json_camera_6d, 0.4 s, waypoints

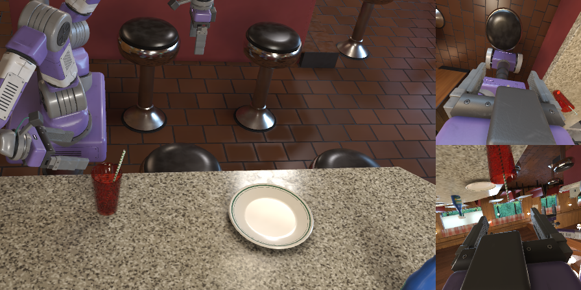R -342 11 1276, 73 8 68, -50 -62 61, 94. L -66 -323 1667, -14 75 65, 17 67 -73, 94. Camera 1129, 14 -75 -65
{"right": {"position": [-0.342, 0.011, 1.276], "rotation": [-0.473, 0.782, 0.406, -0.499, -0.617, 0.608], "gripper": 0.094}, "left": {"position": [-0.066, -0.323, 1.667], "rotation": [0.976, -0.013, 0.218, 0.171, 0.666, -0.726], "gripper": 0.094}}

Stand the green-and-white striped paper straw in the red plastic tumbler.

{"done": true}
